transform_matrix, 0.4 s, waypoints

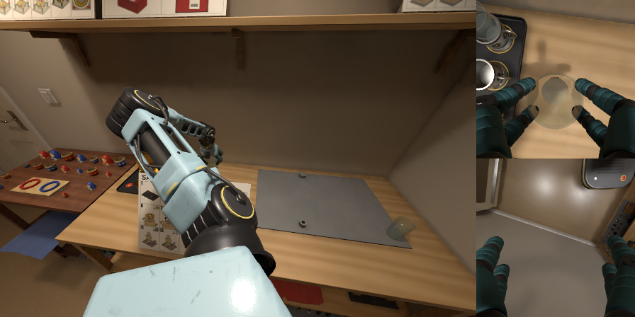R 329 -477 1209, 0 0 -100, 0 100 0, 112, tips 19 -66 131, 19 66 131, -19 66 131, -19 -66 131. L 74 762 967, 9 38 -92, 97 -23 0, 42, tips 18 29 130, 19 -30 131, -19 -28 131, -19 28 131. Base. Head 78 36. Camera 68 87 1456, 17 79 -59, 98 -21 0
right matrix: -1.000 0.001 -0.001 0.329 0.001 1.000 0.000 -0.477 0.001 0.000 -1.000 1.209; gripper: 0.112; thumb: 0.019 -0.066 0.131; index: 0.019 0.066 0.131; middle: -0.019 0.066 0.131; ring: -0.019 -0.066 0.131
left matrix: 0.211 0.974 0.086 0.074 0.898 -0.227 0.376 0.762 0.385 -0.002 -0.923 0.967; gripper: 0.042; thumb: 0.018 0.029 0.130; index: 0.019 -0.030 0.131; middle: -0.019 -0.028 0.131; ring: -0.019 0.028 0.131
base: 0.000 0.000 0.000
head: 1.362 0.625

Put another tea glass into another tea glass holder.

right matrix: -1.000 0.001 -0.002 0.330 0.001 1.000 0.000 -0.477 0.002 0.000 -1.000 1.209
left matrix: 0.196 0.977 0.078 0.019 0.902 -0.211 0.376 0.786 0.384 -0.003 -0.923 0.979; gripper: 0.027; thumb: 0.018 0.015 0.127; index: 0.020 -0.006 0.123; middle: -0.018 -0.007 0.125; ring: -0.018 0.007 0.125
